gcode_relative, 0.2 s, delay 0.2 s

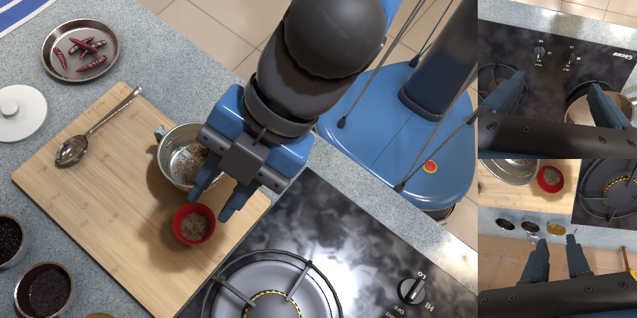R 819 -104 1124, 53 -10 -84, -17 96 -22, 28. L 683 216 1146, 0 0 -100, 0 100 0, 94. Camera 925 6 1580, -32 -24 -92, -65 76 3

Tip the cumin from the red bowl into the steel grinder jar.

T1 G91 G1 X0.0 Y-0.1 Z-25.0
T2 G91 G1 X0.0 Y-0.1 Z-25.7
